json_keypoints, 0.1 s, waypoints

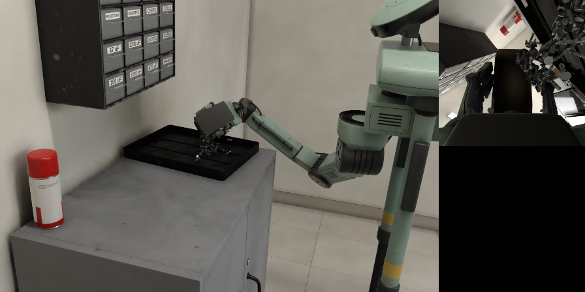R 684 -76 119, 19 98 8, -62 18 -76, 72. Camera 248 1203 558, 28 -89 -36, -95 -31 3
{"arm": {"points": [661.1, -193.1, 109.2, 712.0, -84.1, 154.2, 655.2, -67.2, 84.3]}}

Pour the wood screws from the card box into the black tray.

{"arm": {"points": [669.4, -195.2, 111.3, 715.6, -82.1, 143.9, 648.9, -70.8, 101.2]}}
